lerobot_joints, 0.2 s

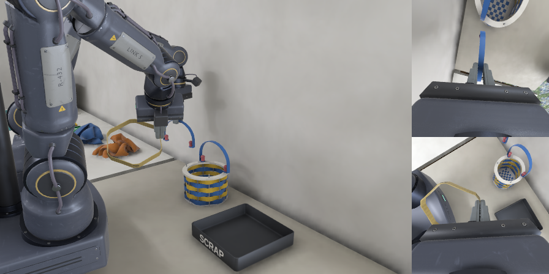R joints 10 -1 28 127 13 40 -64, 338 -67 292, 19 52 -83, 94 -34 0, 0. L joints -10 35 -12 81 -14 66 -63, 535 230 232, 0 0 -100, -94 -35 0, 11. Torso joints 561. Base. Camera -23 -924 576, 48 82 -31, 86 -51 -1
{"right_j1.pos": 10.2, "right_j2.pos": -0.6, "right_j3.pos": 27.7, "right_j4.pos": 127.4, "right_j5.pos": 12.7, "right_j6.pos": 39.8, "right_j7.pos": -63.6, "right_grip.pos": 0, "left_j1.pos": -10.5, "left_j2.pos": 35.0, "left_j3.pos": -12.1, "left_j4.pos": 80.7, "left_j5.pos": -14.5, "left_j6.pos": 65.9, "left_j7.pos": -63.0, "left_grip.pos": 10, "t1.pos": 560.8, "forward.pos": 0.0, "left.pos": 0.0, "turn_left.pos": 0.0}

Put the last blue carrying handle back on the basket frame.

{"right_j1.pos": 10.2, "right_j2.pos": -0.6, "right_j3.pos": 27.7, "right_j4.pos": 127.4, "right_j5.pos": 12.7, "right_j6.pos": 39.8, "right_j7.pos": -63.6, "right_grip.pos": 0, "left_j1.pos": -11.4, "left_j2.pos": 34.4, "left_j3.pos": -11.8, "left_j4.pos": 79.7, "left_j5.pos": -14.5, "left_j6.pos": 67.8, "left_j7.pos": -62.6, "left_grip.pos": 7, "t1.pos": 560.9, "forward.pos": 0.1, "left.pos": 0.0, "turn_left.pos": 0.0}
